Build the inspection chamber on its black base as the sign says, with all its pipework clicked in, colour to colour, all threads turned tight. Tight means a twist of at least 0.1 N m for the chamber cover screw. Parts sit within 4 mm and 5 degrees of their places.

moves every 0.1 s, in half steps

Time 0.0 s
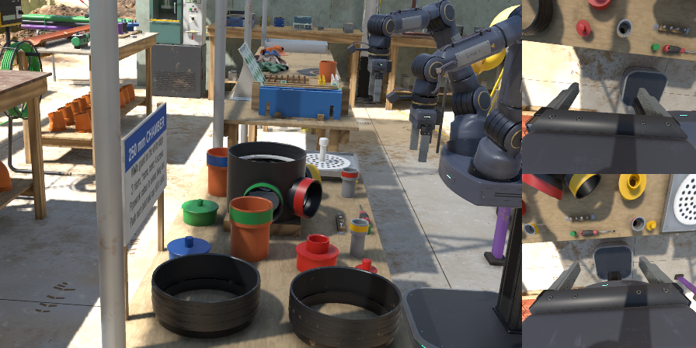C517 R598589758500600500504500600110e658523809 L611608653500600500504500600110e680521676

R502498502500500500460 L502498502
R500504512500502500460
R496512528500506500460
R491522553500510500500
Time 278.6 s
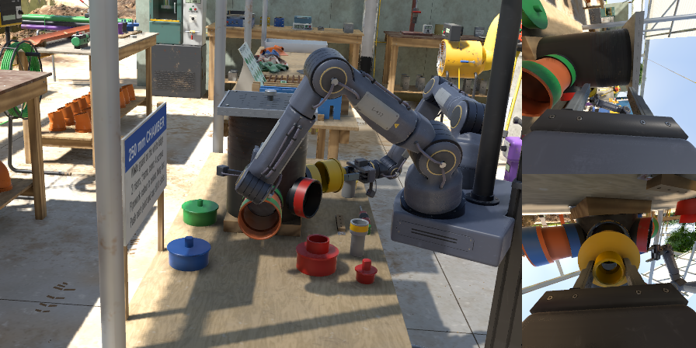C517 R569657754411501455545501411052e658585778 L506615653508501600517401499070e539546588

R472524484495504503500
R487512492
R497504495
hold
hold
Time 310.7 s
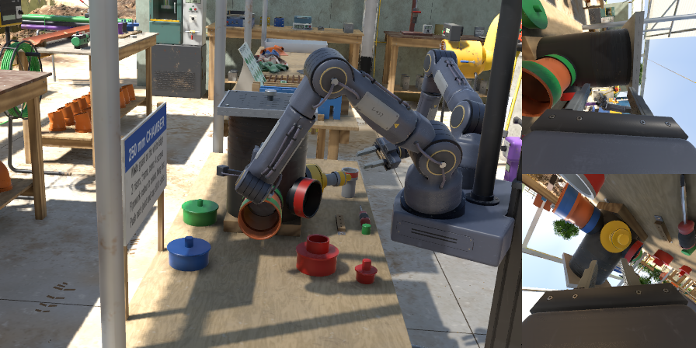C517 R594643769410519461542563435042e654557770 L506615653508501600517401499070e539546588

R540400530516510470500
R540400530516510470500
R540400530516510470500
R540402530516508470500
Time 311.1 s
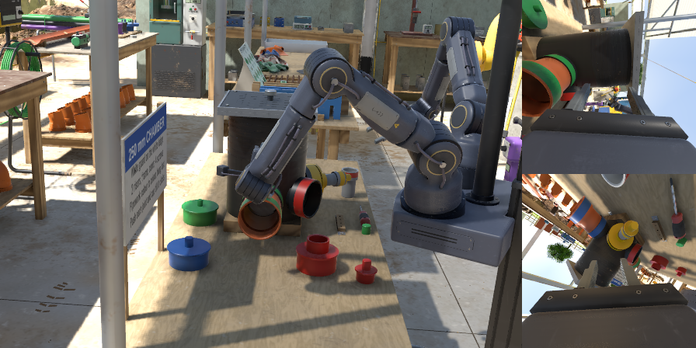C517 R603623775414543472551561439042e660530752 L506615653508501600517401499070e539546588

R540400532514508470500
R542398532516510470500
R544396532516510470500
R544398530516510470500
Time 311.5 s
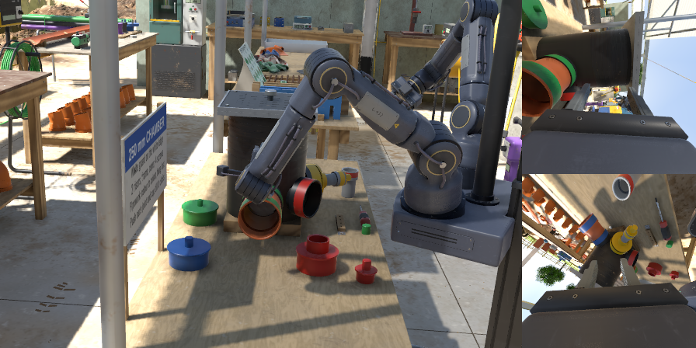C517 R611603781424563483559556442042e668516732 L506615653508501600517401499070e539546588

R544398532517510468500
R544400532514510470500
R542400530514510470500
R541408528514510472500
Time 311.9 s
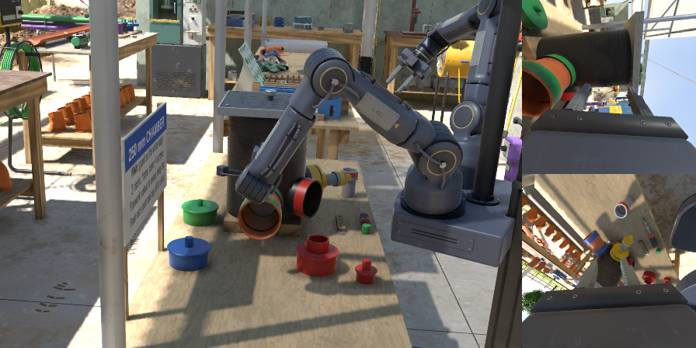C517 R620582788439579496567548443042e676512718 L506615653508501600517401499070e539546588

R535418525513508476500
R528442518508506483500
R518458513506504489500
R511480506503502494500
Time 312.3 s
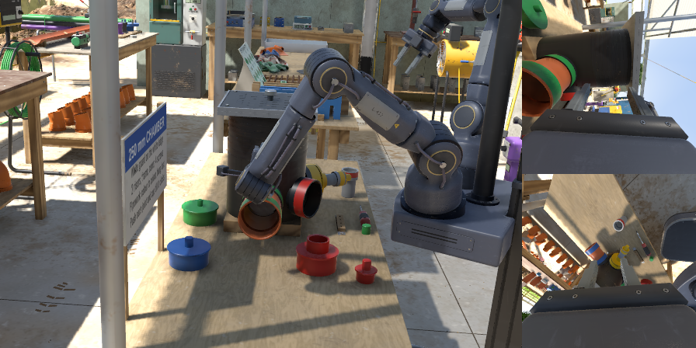C517 R625569792451587504570543443042e678512715 L506615653508501600517401499070e539546588

hold
R502498498
hold
hold
B500502505
